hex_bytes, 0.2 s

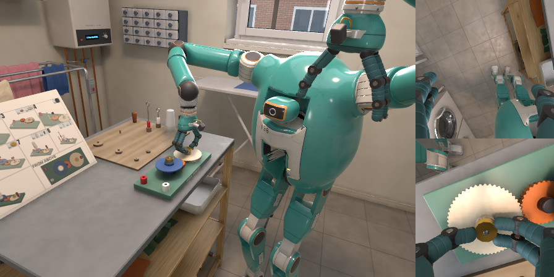R -53 488 928, 1 100 -4, -66 -2 -75, 19, tips 0 -19 128, 12 19 132, -12 17 131. L 249 135 483, 0 100 0, -65 0 76, 126, tips 0 75 145, 12 -74 147, -12 -74 147. Base. Camera 540, 2 42 91, 100 -5 0

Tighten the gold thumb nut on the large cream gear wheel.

8068018018047F2A5EF6780080380D8007F67F4800800800800800800800800800000800800800800800800800800800800800800
